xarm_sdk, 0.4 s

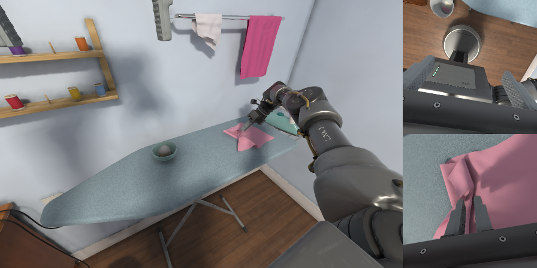R 631 -595 921, 31 47 -83, 21 -88 -42, 15. L 315 -41 1390, 0 0 -100, 0 -100 0, 110. Camera 127 -43 1391, 71 -39 -58, -48 -88 0
right.set_servo_cartesian([630.5, -595.3, 920.8, -153.1, -21.5, 2.7])
right.set_gripper_position(118)
left.set_servo_cartesian([314.7, -40.5, 1389.8, -180.0, 0.0, 0.0])
left.set_gripper_position(850)

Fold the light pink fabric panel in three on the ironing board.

right.set_servo_cartesian([620.4, -647.9, 937.6, -162.7, -25.4, 7.1])
right.set_gripper_position(142)
left.set_servo_cartesian([314.2, -40.4, 1389.9, -180.0, 0.0, -0.1])
